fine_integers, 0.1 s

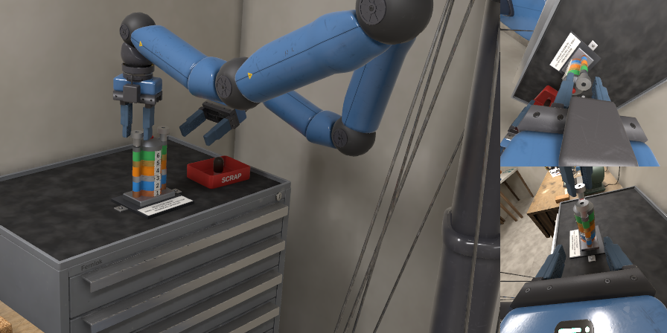R 510 -270 139, 47 78 -42, 86 -51 0, 72. L 606 -127 173, 0 0 -100, 100 -2 0, 37. Base. Camera 46 1407 705, 18 -92 -35, -97 -22 6
51032,-26977,13938,-19794,-11255,-12679,7231,60580,-12669,17336,-22357,-22003,25,3742,0,0,0

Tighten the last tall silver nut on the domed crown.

51031,-26977,13938,-19785,-11258,-12689,7231,60599,-12680,17298,-16528,-26753,-22,1642,-7,11,2
